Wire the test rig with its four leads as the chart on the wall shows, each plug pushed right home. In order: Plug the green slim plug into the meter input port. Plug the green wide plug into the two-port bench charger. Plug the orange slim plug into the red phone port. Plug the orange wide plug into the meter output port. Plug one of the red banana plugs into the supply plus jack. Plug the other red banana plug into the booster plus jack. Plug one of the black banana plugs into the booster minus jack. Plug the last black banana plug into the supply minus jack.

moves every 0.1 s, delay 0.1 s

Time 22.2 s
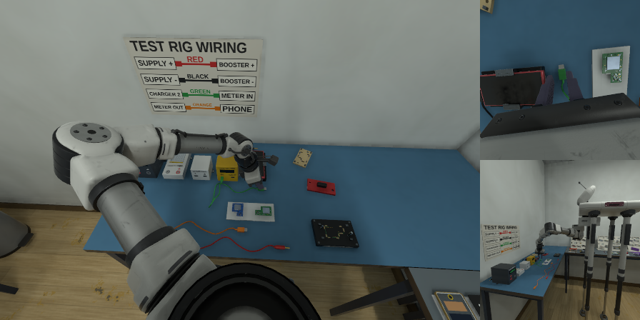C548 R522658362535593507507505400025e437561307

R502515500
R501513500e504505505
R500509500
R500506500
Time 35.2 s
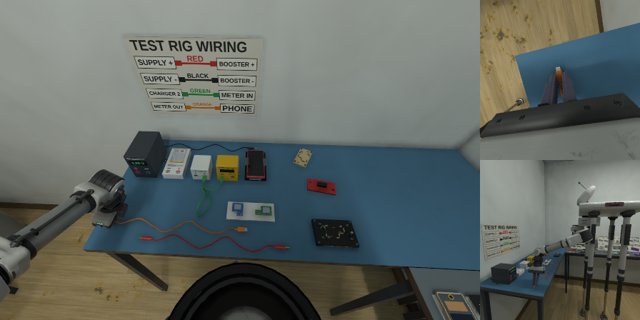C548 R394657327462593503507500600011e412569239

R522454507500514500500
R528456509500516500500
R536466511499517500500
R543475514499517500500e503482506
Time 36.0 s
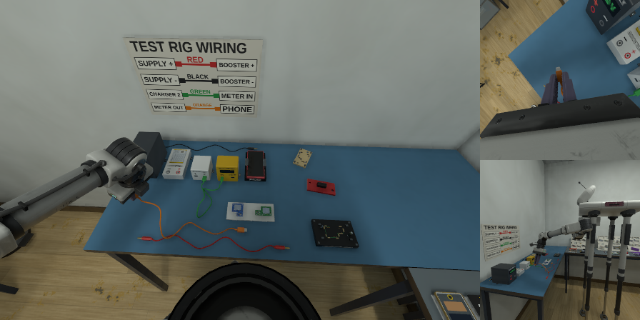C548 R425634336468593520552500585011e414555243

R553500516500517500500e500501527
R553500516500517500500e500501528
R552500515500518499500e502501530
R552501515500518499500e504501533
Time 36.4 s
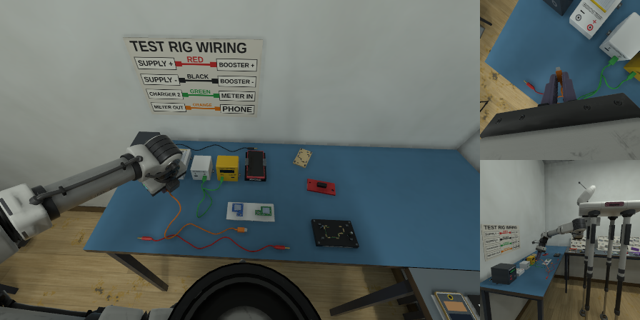C548 R448633343473592527572500570011e414555255

R553500515500517500500e505502536
R553500515500517500500e507503538
R553500515500517499500e509502538
R553500515500518499500e512502539
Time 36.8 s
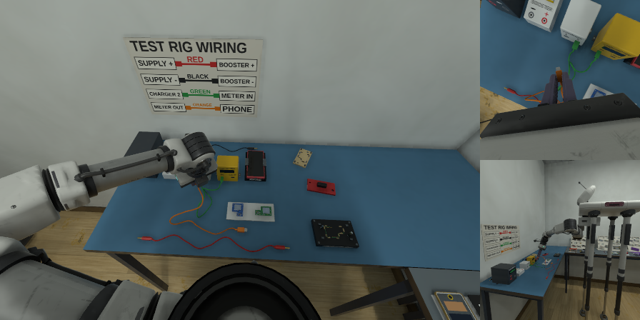C548 R468633348480593532586500552011e416556267

R553500515500518500500e513505540
R552502515501517500500e517505541
R551508515501517500500e517509540
R548517513500517499500e520513539
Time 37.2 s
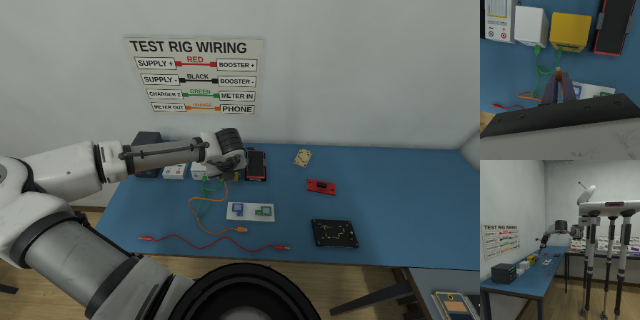C548 R493634355490592537597500525011e425558289

R542529511500517499500e516519533
R534537509500517500500e514524528
R526538506500513500500e513526523
R519535505500509499500e511524517
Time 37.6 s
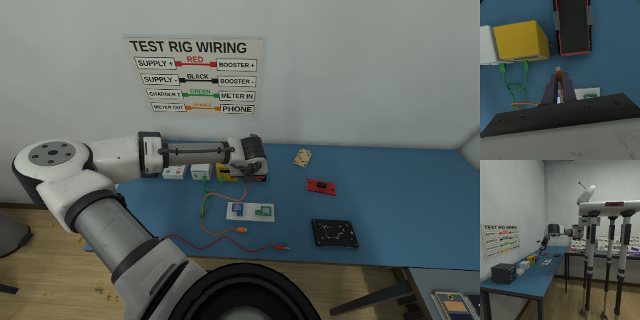C548 R510647359500593538600500500011e432568302

R513526503e507517511
R508516501
R504508501
R502505501
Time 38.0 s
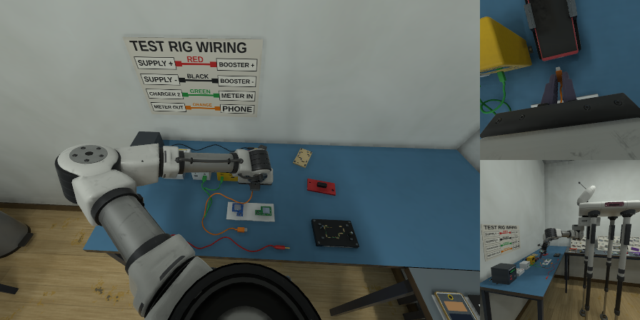C548 R515656361503593538600499495011e434572306

hold
hold
hold
hold
hold
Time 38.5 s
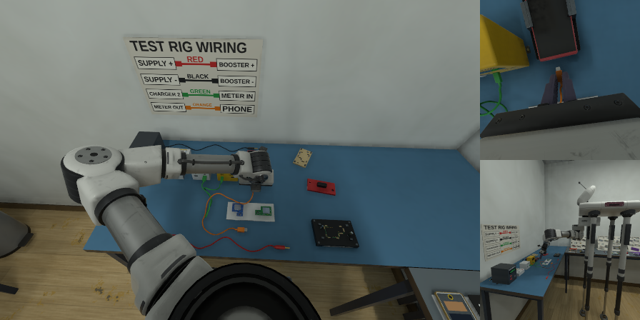C548 R516658361503593538600499495011e434574306

R501500501
R502500503501500501500
R502500504
R502500504501500501500
R502500504
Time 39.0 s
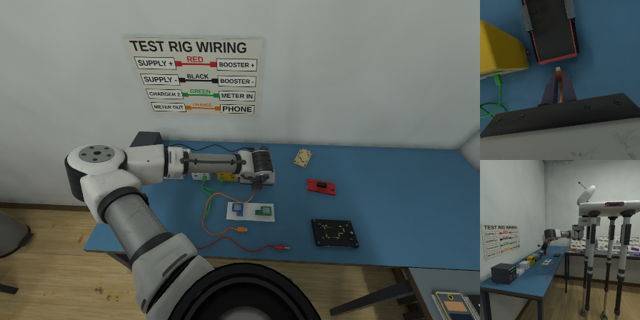C548 R516658362502592539600500495011e435574307

R502500505
R501500505
R501500505
R501500504
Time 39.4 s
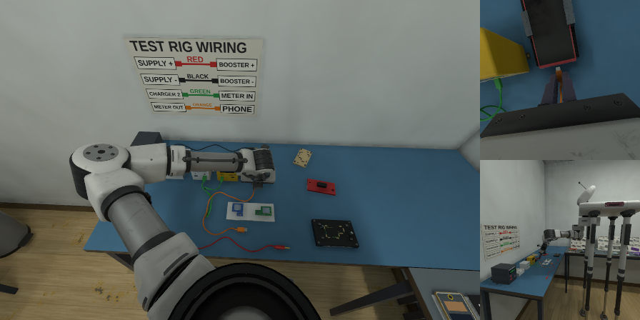C548 R517658364501592539600501495011e436574309

R501501504
R501502505
R500502506
R500501507
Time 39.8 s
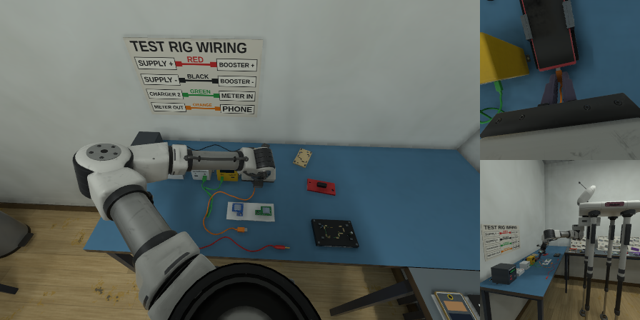C548 R518658366501592539600501495011e437575310

R500501508501500500500
R501501509
R501501509
R501501510
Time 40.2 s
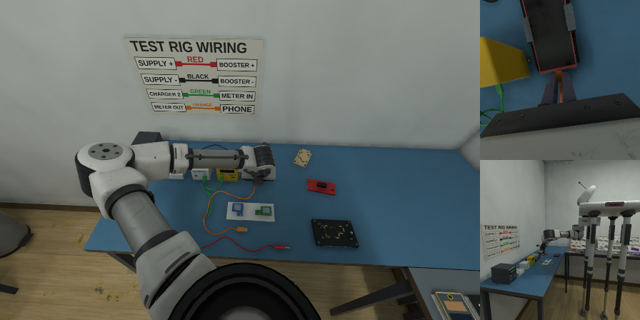C548 R517658367501592538600501495011e438575310

R501501512
hold
R501501512
hold
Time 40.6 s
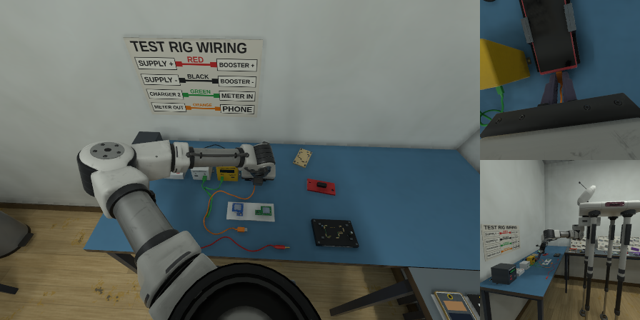C548 R518658368501593536600501495011e438575311

hold
R501500506e500497500
R501500501504500500515e499498499
R501500501503500500511
R501500501
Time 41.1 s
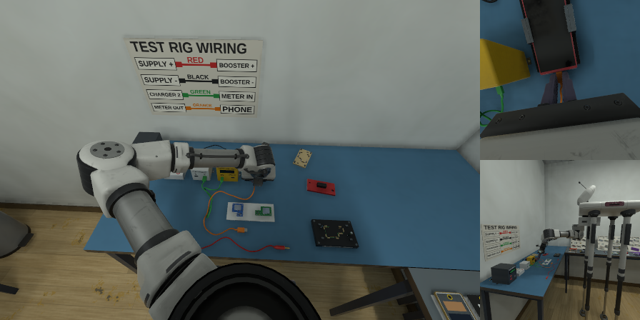C548 R517658367500592539600502495013e438574310

R500500500
hold
hold
R500499499
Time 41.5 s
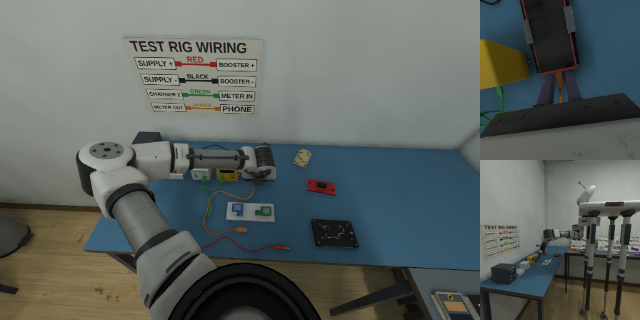C548 R518658367501592539600501495022e438574310

R500492497500502500500
R500485494500505500500
R499482490499511500500
R498485487499515500500
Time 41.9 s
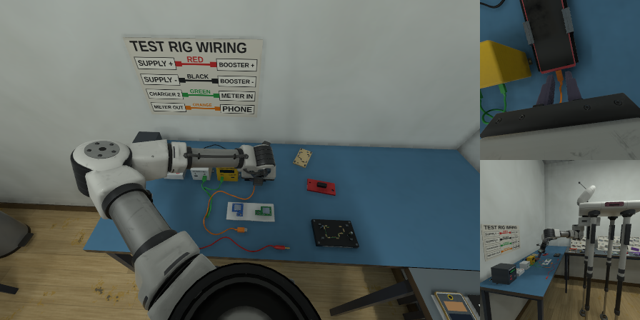C548 R518654365503592539599501490022e435571307

R497489484499518499500e487484482
R496494482499519499506
R494498480499519500500
R494500479499519500500
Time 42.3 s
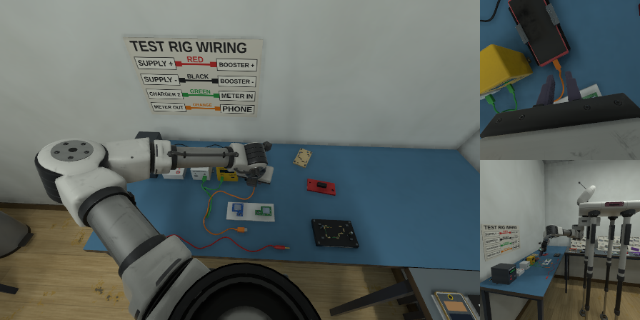C548 R516650359512592537594501467022e431566301

R493501480499519500500
R493501480499519500500
R493501479499519500500e492489482
R493501479499519500500
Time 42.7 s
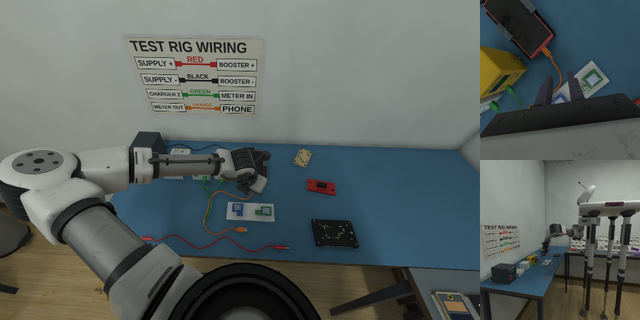C548 R513650351521593531581501442028e425563293

R493501479499519501500
R493501479499518501500
R493501479499518500500
R493501479499519500500
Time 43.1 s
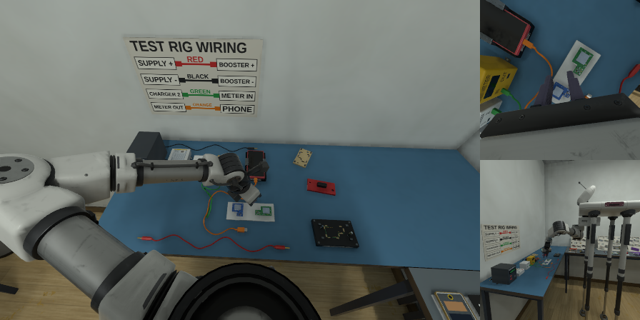C548 R510651340528593522559501420028e422558283

R493501479499519501500
R493501479499519501500
R492501479499519501500e496495487
R492501479499519500500e496496487
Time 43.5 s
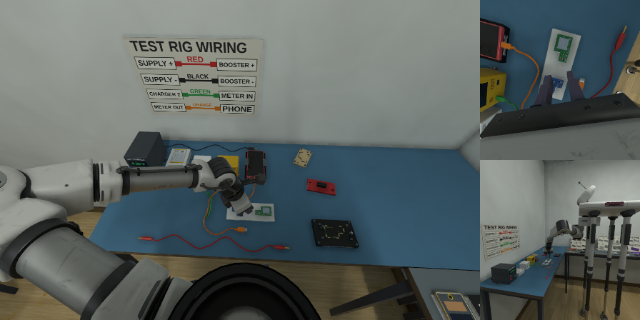C548 R507651333532594514538501408028e420557279

R492502479499519500500
R493504480499519501500
R494508484500517501500
R496511489500514501500
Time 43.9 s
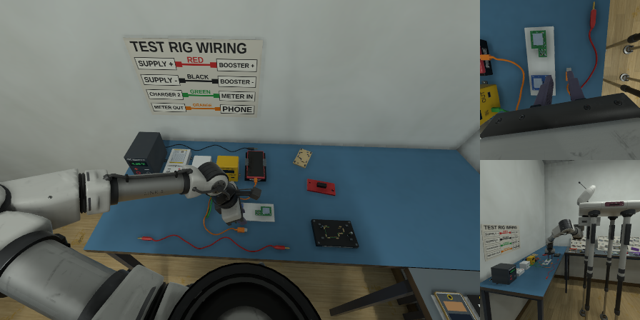C548 R503653323533594502508500400028e417558273

R497511494500509500500
R499510497500504500500
R500508499
R500506500
